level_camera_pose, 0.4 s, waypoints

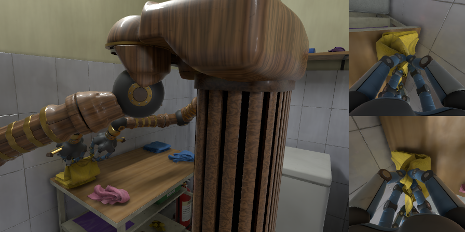R -442 448 1118, -57 78 27, -8 28 -96, 11, tips 0 -15 180, 15 0 181, 1 16 181, -13 0 182. L -534 425 1009, -39 78 49, -91 -25 -33, 6, tips 0 11 181, 14 -2 182, 1 -15 182, -12 1 181. Base. Camera 592, 0 17 98, 100 -3 0
R390612530443578527492528404011t500500500i500500500m500500500r500500500 L366606502461578549409475467006t500500500i500500500m500500500r500500500 B500500500

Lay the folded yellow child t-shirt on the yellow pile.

R378620538449583523493523403000t500512494i483500491m499481490r519500489 L354616511466583545407479468000t500489494i482502490m499517491r515499491
